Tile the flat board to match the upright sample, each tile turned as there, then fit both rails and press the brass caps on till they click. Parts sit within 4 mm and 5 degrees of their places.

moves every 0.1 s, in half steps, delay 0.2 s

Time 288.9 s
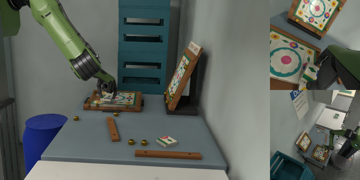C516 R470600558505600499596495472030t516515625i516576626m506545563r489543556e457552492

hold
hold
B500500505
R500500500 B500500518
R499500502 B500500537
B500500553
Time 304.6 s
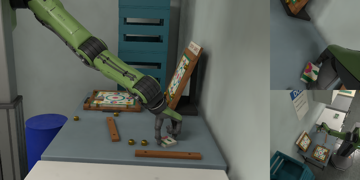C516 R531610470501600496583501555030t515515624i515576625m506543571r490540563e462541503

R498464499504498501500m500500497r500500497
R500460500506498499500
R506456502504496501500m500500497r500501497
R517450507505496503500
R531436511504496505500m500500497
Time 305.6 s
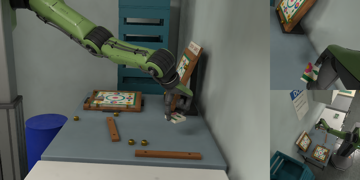C516 R539586473497600502580501560030t515515624i514576625m506544563r490542557e469530501

R541402544497496508500
R537404549494496508500
R534406554492496509500
R532408560492498509500
R529412565489500509500
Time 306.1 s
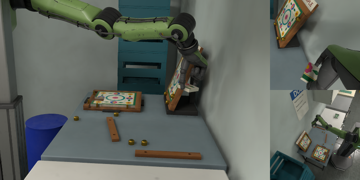C516 R550562483490599500577508563031t515515624i514576625m506545562r489543556e477513502

R527414571487500508500
R524418576483500508500
R521422581483500508500
R516428588481502507500
R513432593479502506500
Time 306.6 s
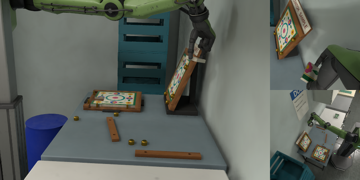C516 R557539500482598489575521562031t515515624i514576625m506545562r489543556e482497511

R510440598476504503500
R506448603474504502500t500522496i503477495
R503456608474504499500
R499464610472506498500
R494476614472508496500
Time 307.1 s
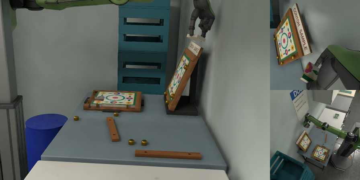C516 R560523523477593470575536555031t515515624i514576625m506545562r489543556e485485527

R489486615473508494500
R484498614472508491500
R480508614473508490500
R476520612474508488500
R471530608476508486500
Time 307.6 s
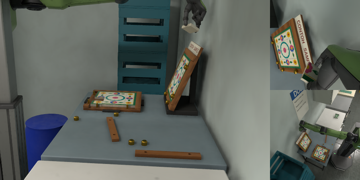C516 R559517551478584450580545539031t514515624i514576625m506545562r489543556e484484547

R465538604478508483500
R461546599481508482500
R460548586485506483500
R472534553492504490500
R488512518498502496500
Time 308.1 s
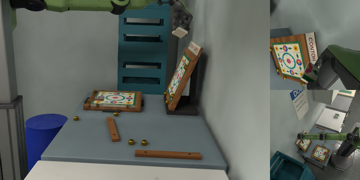C516 R551525578484574435588540524031t514515624i514576625m506545562r489543556e479495564

R498500499
hold
hold
hold
hold
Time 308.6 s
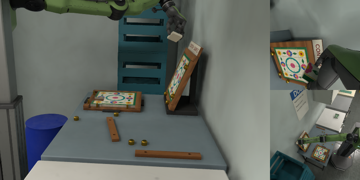C516 R548530584487572432591537521031t514515624i514576625m506545562r489543556e478500567

hold
R498496499
hold
hold
hold
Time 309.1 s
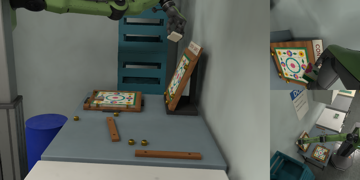C516 R548529585486572432591537521031t514515624i514576625m506545562r489543556e478500567

R487518523499502494500
R475536546497506486500
R459556566498508482500
R451566571499508480500
R443574568500506478500
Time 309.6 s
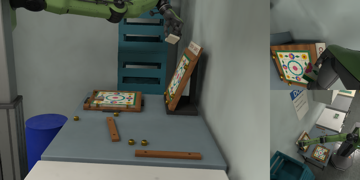C516 R545534590489572432593531519031t514515624i514576625m506545562r489543556e477503568

R437576559503506478500
R432578551506504477500
R428580543508504477500
R426582535510502478500
R423582526514502478500
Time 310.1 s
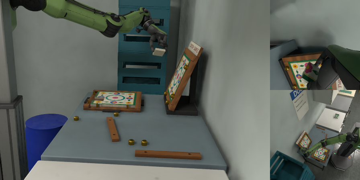C516 R530553606501575434598512515031t514515624i514576625m506545562r489543556e471519570

R422580516518500481500
R419580506519500482500
R417578495522498486500
R415578487523496487500
R415574477527496489500
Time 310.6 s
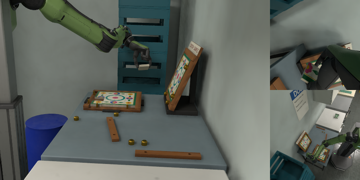C516 R510575611515582445599491515031t514515624i514576625m506545562r489543556e466536562

R414568467529498493500
R412560456529498496500
R410550447530498498500
R408540439531500504500
R410530433532502507500
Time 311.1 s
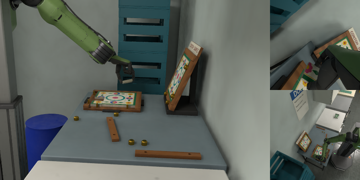C516 R489592603524591467597480514031t514515624i514576625m506545562r489543556e464546544

R413522428529504510500
R414514424527506513500
R416510420523510515500
R421506421518512517500
R431506427511514517500
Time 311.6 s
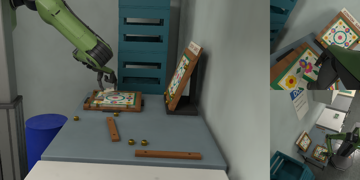C516 R467599586517598492598483507031t514515624i514576625m506545562r489543556e465546523

R443506438506516516500
R464506464
Rt502523496
R497502501
hold
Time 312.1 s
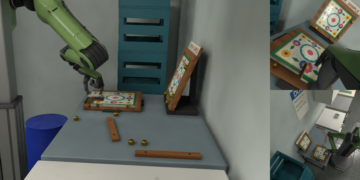C516 R452600571506600499600494496031t514515624i514576625m506545562r489543556e462545510

hold
hold
hold
hold
hold
R500518500502502504500
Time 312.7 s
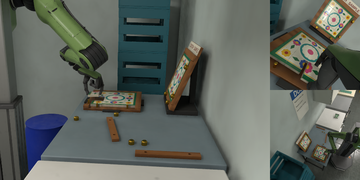C516 R452600571505600498600494496031t514515624i514576625m506545562r489543556e461546509

R499536502503502507500
R500538500501502506500
R499526502499502504500
R498514506
R499506509
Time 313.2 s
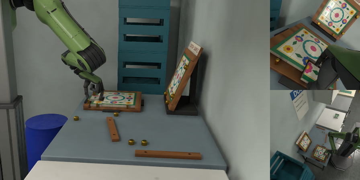C516 R453606572502600499600498494031t514515624i514576625m506545562r489543556e459547508

R500500507
hold
hold
Rt503517497i503483497
Rt501506499i501494499
Rt500499500i500501500
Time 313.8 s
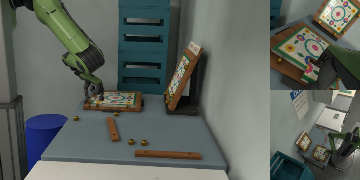C516 R452607573501600499600499494031t514515624i514576625m506545562r489543556e458549509

Rt500498500i500502500
Rt500497500i500503500
Rt500496500i500504500
Rt501494500i500507500m500499505r500498504
Rt501496500m500498507r501497506
Rt502499500i501503500m500499508r501497507
Rm500500506r501499506
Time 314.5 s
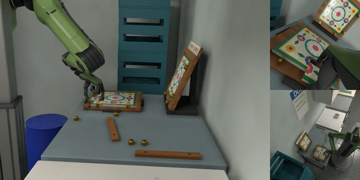C516 R452607573501600499600499494039t513509624i514582625m506545563r489542556e458549509

Rm500500505
R498494499r500501503
R495486497
R489480498
R484480499
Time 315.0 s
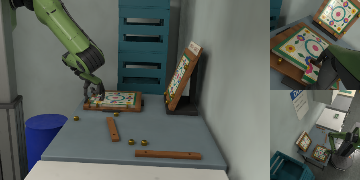C516 R452607573501600499600499494041t515508624i515585625m506544574r490540565e458549509

R462484499500498507500
R440488496502498516500
R430494494501496520500
R435498493502496518500
R452506497502498516500
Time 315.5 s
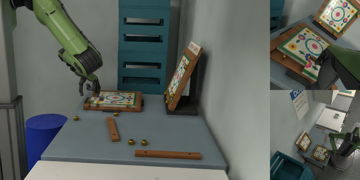C516 R445603572496600500600504495041t515508624i515585625m506544574r490540566e455551508

R469512499498500511500
R484516502497502505500
R496516502496504502500
R506512502497504498500
R516506501498504496500
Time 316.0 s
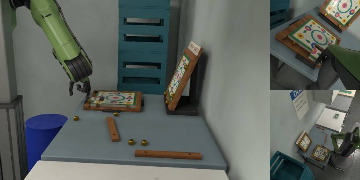C516 R434604572485599499599515496041t515508624i515585625m506544574r490540566e447557506

R522504500497502493500
R524504499497502493500
R524502499497502493500
R522500500499502494500
R514500500499500494500
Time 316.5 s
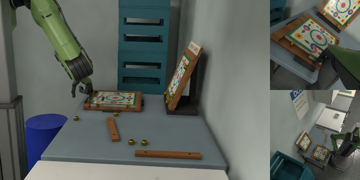C516 R438606572488599497599511493041t515508624i515585625m506543574r490540566e448557507

R507500500499500497500
R504500501
R503500499i500504500
R494494498502498501500
R487488498505496503500i500506500
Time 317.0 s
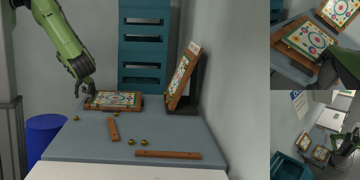C516 R441606572492600496599508492039t515508624i515582625m506543574r490540566e450555508

R485482497505496503500
R489478498506494502500i499500500
R497478498506494499500i500498500
R501480498506496499500
R501488498
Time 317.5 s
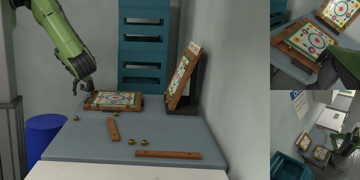C516 R439602571490600500599510496042t515508624i515587625m506543574r490540566e451554506

R501494498
R500498500500500500500
hold
R502500497
R508504477497500498500
R516506451495502497500
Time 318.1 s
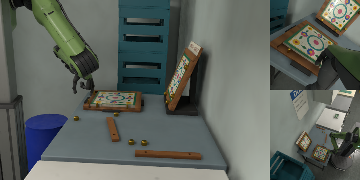C516 R439600571491600502600509497041t515508624i515585625m506543574r490540566e453552506

R521506428494506494500
R521502418493506493500
R518498423492506494500
R512496438492504497500
R506508466494504498500
